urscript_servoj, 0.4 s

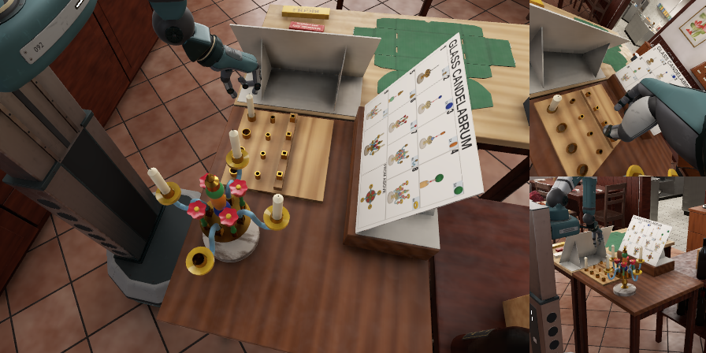R joints -22 52 134 -43 -1, 429 168 251, 1 -1 -100, 92 40 0, 22, tips 15 21 124, 15 72 126, 6 44 74. Torso joints 931. Base. Camera 624 -380 799, -15 50 -86, 98 21 -5
servoj([-0.3915, 0.9029, 2.3415, -0.7535, -0.0242])
rq_move(197)
set_thumb([0.015, 0.021, 0.124])
set_index([0.015, 0.072, 0.126])
set_middle([0.006, 0.044, 0.074])
set_torso([0.931])
set_base([0.000, 0.000, 0.0000])

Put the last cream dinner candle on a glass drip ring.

servoj([-0.5809, 1.0702, 2.1745, -0.7499, 0.0014])
rq_move(198)
set_middle([0.006, 0.043, 0.074])
set_base([0.000, 0.000, -0.0002])
